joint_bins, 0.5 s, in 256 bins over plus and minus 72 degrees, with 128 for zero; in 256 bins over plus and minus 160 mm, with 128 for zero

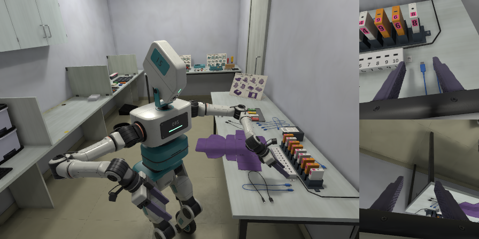R joints 134 91 -121 114 -67 72 148, 427 -330 222, 33 47 -82, -82 57 0, 70. L joints 81 46 -94 96 -142 84 97, 619 354 99, 54 46 -71, 65 -76 0, 62. Torso joints 323. Base. Camera 914 -693 860, -66 63 -40, 70 71 -6

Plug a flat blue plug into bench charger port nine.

128 128 128 128 128 128 128 140 124 126 127 123 125 123 129 58 128 128 128 128
